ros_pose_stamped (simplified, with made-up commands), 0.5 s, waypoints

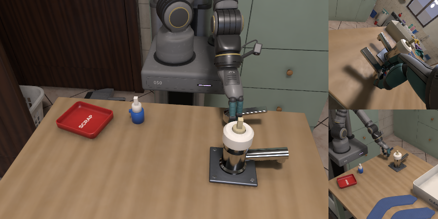R 416 185 44, 0 6 -100, 100 9 1, 32, tips 12 17 104, 18 62 105, 4 63 105. Camera 985 105 516, -76 -12 -63, -14 99 -3
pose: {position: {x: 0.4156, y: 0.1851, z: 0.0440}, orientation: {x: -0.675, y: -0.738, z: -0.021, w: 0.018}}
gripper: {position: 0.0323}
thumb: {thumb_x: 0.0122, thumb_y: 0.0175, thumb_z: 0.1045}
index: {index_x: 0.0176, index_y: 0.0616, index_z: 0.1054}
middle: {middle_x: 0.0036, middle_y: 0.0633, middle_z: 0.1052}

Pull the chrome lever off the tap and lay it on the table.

pose: {position: {x: 0.4146, y: 0.1856, z: 0.0152}, orientation: {x: -0.671, y: -0.741, z: -0.024, w: 0.021}}
gripper: {position: 0.0168}
thumb: {thumb_x: 0.0142, thumb_y: 0.0367, thumb_z: 0.0995}
index: {index_x: 0.0167, index_y: 0.0510, index_z: 0.1028}
middle: {middle_x: 0.0042, middle_y: 0.0552, middle_z: 0.1027}
